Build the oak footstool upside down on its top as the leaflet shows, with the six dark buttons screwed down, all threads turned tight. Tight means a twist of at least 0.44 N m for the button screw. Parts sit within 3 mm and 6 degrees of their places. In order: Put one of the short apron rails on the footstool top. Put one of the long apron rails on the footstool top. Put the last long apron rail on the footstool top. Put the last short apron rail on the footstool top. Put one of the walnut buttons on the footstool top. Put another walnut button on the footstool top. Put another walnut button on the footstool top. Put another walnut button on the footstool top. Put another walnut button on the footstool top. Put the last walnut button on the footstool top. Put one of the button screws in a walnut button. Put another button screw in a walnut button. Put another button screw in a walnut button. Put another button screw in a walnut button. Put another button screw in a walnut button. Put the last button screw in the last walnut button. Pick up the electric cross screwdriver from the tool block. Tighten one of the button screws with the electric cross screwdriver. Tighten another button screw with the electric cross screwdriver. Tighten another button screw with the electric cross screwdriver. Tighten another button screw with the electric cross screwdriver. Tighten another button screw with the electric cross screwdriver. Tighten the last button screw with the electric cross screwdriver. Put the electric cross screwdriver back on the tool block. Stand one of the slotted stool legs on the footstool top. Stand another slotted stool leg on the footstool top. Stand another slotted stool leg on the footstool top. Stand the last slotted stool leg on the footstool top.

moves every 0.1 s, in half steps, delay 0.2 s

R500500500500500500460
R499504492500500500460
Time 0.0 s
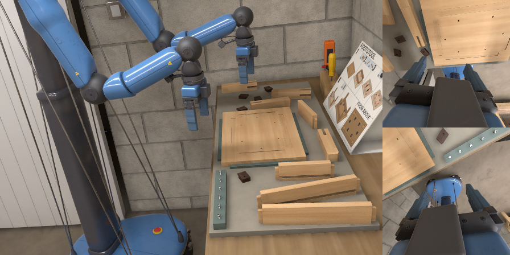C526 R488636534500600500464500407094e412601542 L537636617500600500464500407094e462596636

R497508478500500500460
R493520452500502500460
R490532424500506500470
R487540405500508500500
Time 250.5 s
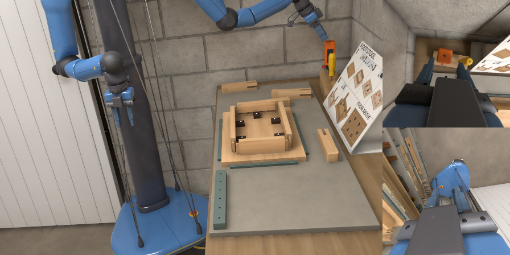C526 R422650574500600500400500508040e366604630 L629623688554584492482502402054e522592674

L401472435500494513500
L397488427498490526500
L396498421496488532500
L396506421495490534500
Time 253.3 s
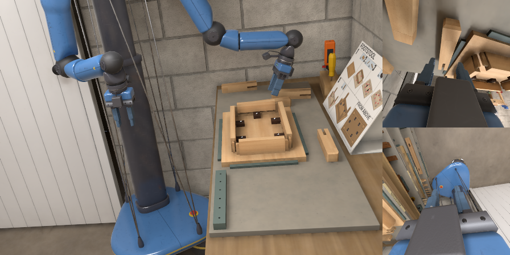C526 R422650574500600500400500508040e366604630 L565667646452588495503496400054e516597658

L486528502504500521500
L484540501
L487538500
L490530500
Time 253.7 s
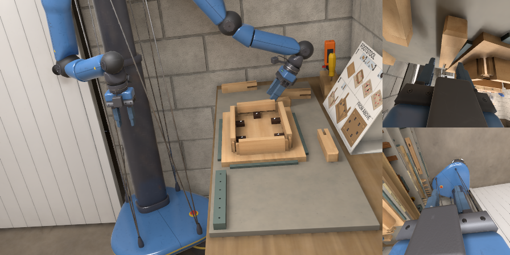C526 R422650574500600500400500508040e366604630 L562673646438578498503500400054e529589656

L497516500
L500506500
hold
hold
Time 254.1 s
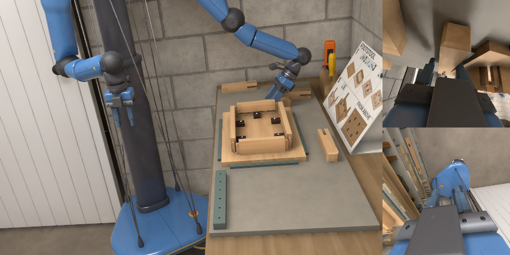C526 R422650574500600500400500508040e366604630 L561678646438579498503500400054e531587655

L500498500500500500460
L498498499500500500460
L500500500500500500460
hold
L500500500500500500460
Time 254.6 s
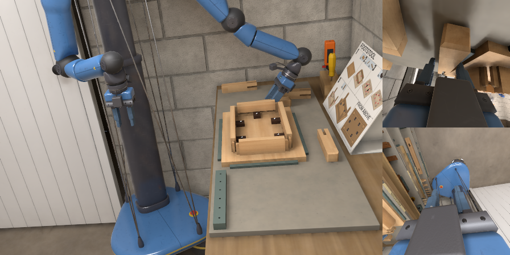C526 R422650574500600500400500508040e366604630 L561678646438579498503500400054e531587655

L500498500500500500464
hold
hold
hold
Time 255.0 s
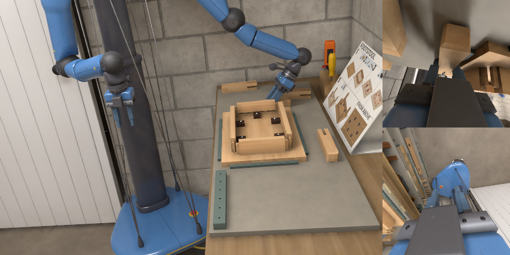C526 R422650574500600500400500508040e366604630 L561678646438579498503500400036e531587655

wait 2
L503492500499500492500
L506482499496500482500
L503470500495500476500
L503458500495500474500
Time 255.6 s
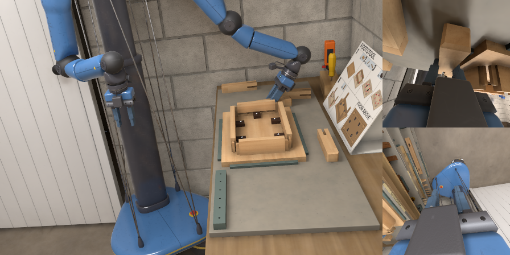C526 R422650574500600500400500508040e366604630 L562676646444583497503499400036e523593656

L504450498493502472500
L503432492490504470500
L502416487486508469500
L493410470474518468500
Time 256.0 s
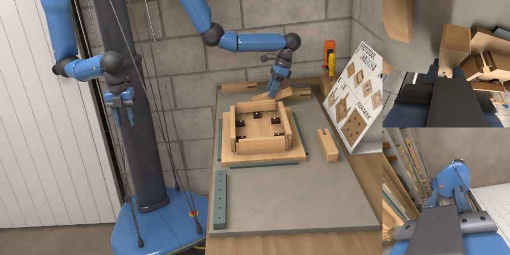C526 R422650574500600500400500508040e366604630 L562664645463593493500493400036e505601659

L483412450464530468500
L472426434459538471500
L462444424456544479500
L455460413456548489500
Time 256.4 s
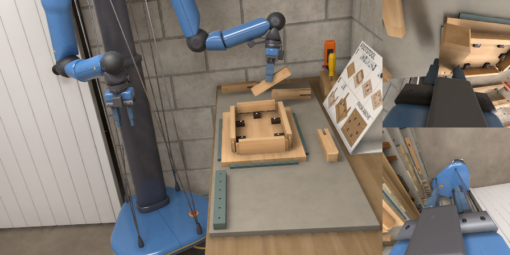C526 R422650574500600500400500508040e366604630 L559646635483595475476472407036e491604660

L450470404456550495500
L445480398459550494500
L441486392462548491500
L438488393464544488500
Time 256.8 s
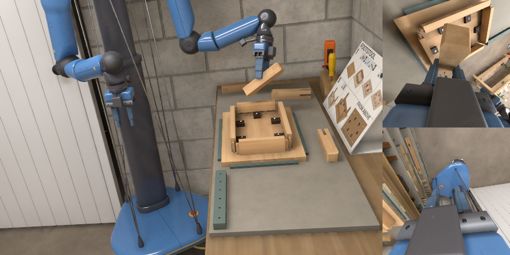C526 R422650574500600500400500508040e366604630 L548639614476585454444449435036e486605660

L438490393468538483500
L443492396469534471500
L449492401466532462500
L453492407465530456500
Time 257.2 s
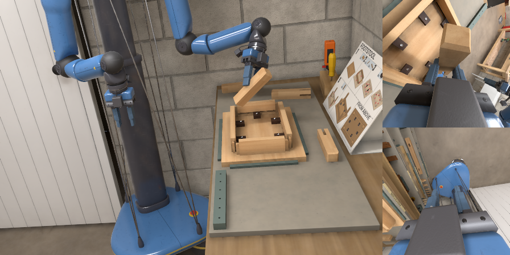C526 R422650574500600500400500508040e366604630 L534637591472577442421448469036e480606661

L456492409465526451500
L454496405466524449500
L452500401470522450500
L451512403476516459500
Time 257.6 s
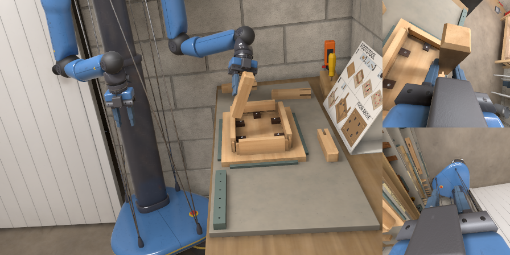C526 R422650574500600500400500508040e366604630 L524636571485569429403476498035e474605665

L454526412485512471500
L469532439492506484500
L486532469496502495500
L496522489
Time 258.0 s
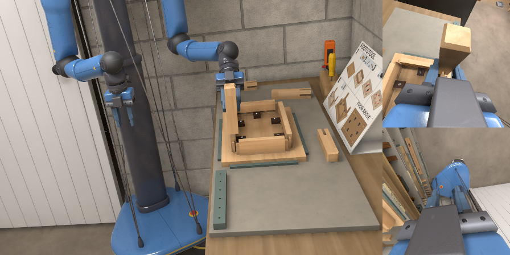C526 R422650574500600500400500508040e366604630 L514641553493562422400499509035e475606666

L500506497498500499500
L500498500
hold
hold
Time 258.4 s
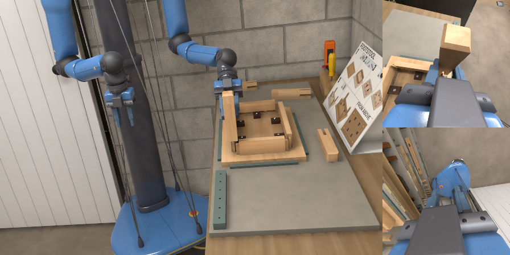C526 R422650574500600500400500508040e366604630 L514644551493562421400500509035e475606665

hold
L501504498
L498510499
L498512499
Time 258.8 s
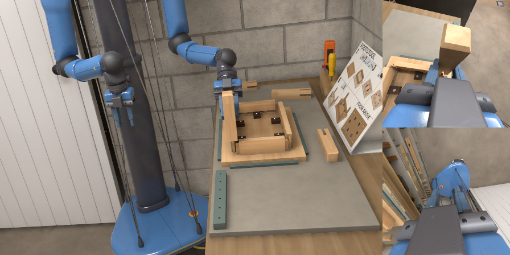C526 R422650574500600500400500508040e366604630 L514644551493562422400500509035e475606665

L499512502
L505510504
L507510508
L505510504500500503500
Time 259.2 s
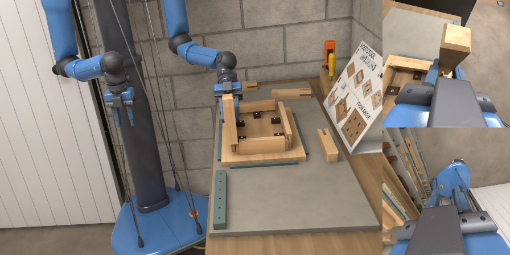C526 R422650574500600500400500508040e366604630 L514647551493562421400500509035e475606665

L502514501
L500508500
hold
hold
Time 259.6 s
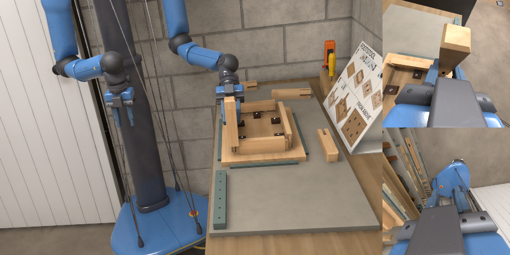C526 R422650574500600500400500508040e366604630 L515650552492562422400499509035e476606664

L499510502
L499522502
L498530499
L498532499
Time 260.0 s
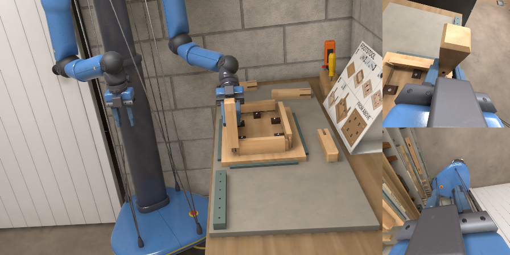C526 R422650574500600500400500508040e366604630 L514652552493562422400499509035e476606664

L500528500
L500522500
L500514500
L499508502
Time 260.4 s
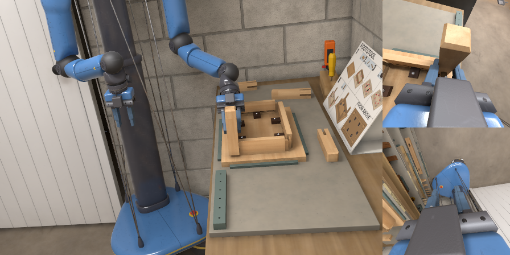C526 R422650574500600500400500508040e366604630 L514659552493562422400499509035e476606663

hold
hold
hold
L500504500503500500521
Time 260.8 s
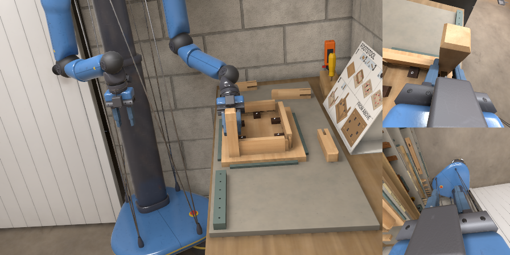C526 R422650574500600500400500508040e366604630 L514660552493561421400500509035e476606663

hold
L502502501500500500500
hold
L500502500
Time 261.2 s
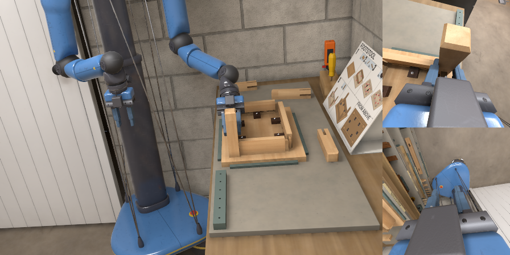C526 R422650574500600500400500508040e366604630 L514660552493562422400500509038e476606663

hold
hold
hold
hold
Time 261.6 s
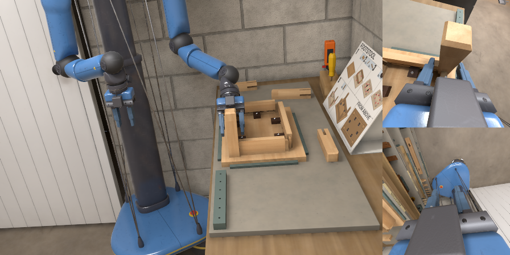C526 R422650574500600500400500508040e366604630 L514660552493562422400500509056e476606663

R504502488497494500524 L502488511
R507506475496484502500 L503474522
R507506468494466505500 L503456535
R508506463488448509500 L505442546
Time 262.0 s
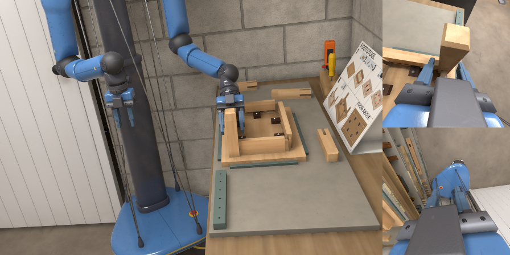C526 R422650572500600498400500502040e367604629 L515657554493562422400500509056e475606665

R507506468484440511500 L502438554502500501500
R506504472486438512500 L497440560505498504500
R505504474488436516500 L479458574516486512500
R504504475487436518500 L462480584530476523500
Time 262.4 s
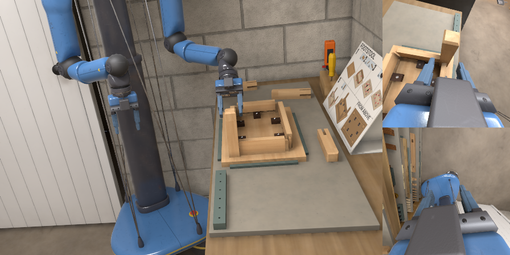C526 R424652564495599487409490460064e369605626 L515644566493563423400498508056e468605673

R505504474488436519500 L456496582538468529500
R505504474489438522500 L455508576543462530500
R505502474490438523500 L454514571545458527500
R505502474491438526500 L455516569545456524500
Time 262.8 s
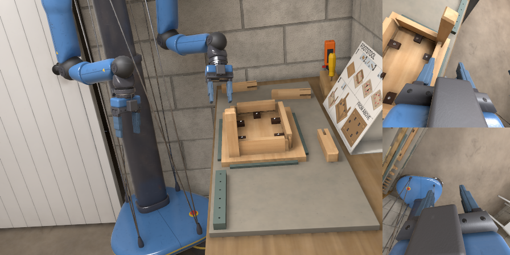C526 R425653558490596474441473424064e370605624 L506642584495580441404480482056e462602683

R505502474491440528500 L455518569543454520500
R505504474493442530500 L452518569544452515500
R505504474494442531500 L452516569543450513500
R505502474495442534500 L451516571541452509500
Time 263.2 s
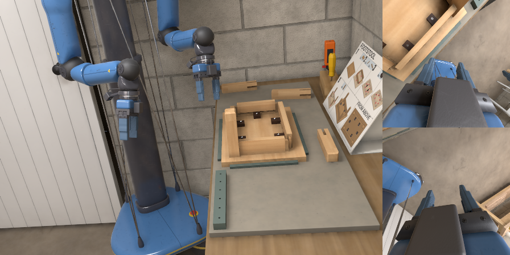C526 R426653552484591462488460409064e371605622 L496645599498595469421479443056e465601690

R505502474496442535500 L449516574539456505500
R504502475498444536500 L448514571533462503500
R504502475497446538500 L458510556519476502500
R507502475495446539500 L472508537507490500500
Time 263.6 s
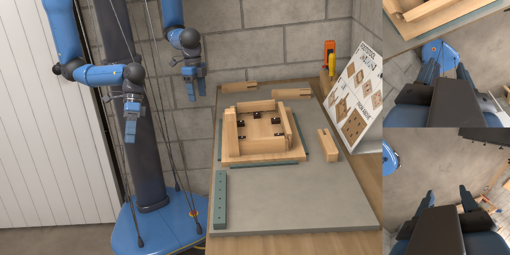C526 R427654547480585452539462416064e373605621 L485649615500600496446497416056e471599695

R507502475499448542500 L487504518
R505502474499450544500 L496500505502500501500
R506504469500454543500
R508504466500458540500
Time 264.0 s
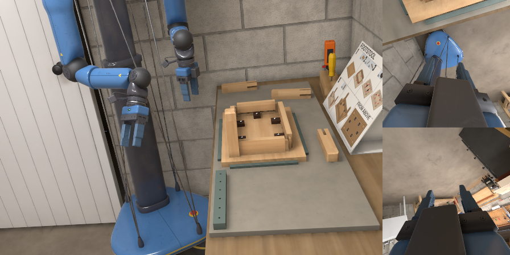C526 R428655541475577441578480441064e376606619 L481650620500600500450500413056e473598699

R507504468498470529500
R506504472501484516500
R505502484501494506500
R501500496499498502500
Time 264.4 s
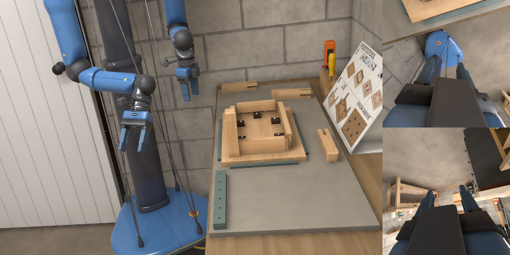C526 R430656534473571435592500461064e380606616 L481650620500600500450500413056e473598699

hold
hold
hold
hold
B500500501
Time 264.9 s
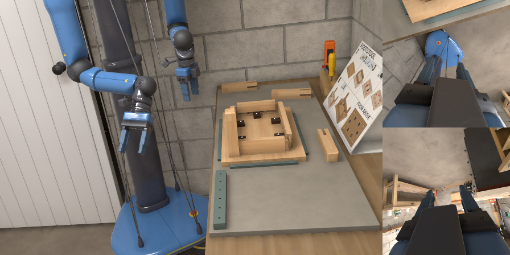C526 R430656533473571434593500462064e380606616 L481650620500600500450500413056e473598699

B500500505
B500500511
B500500517
B500500522
B500500528
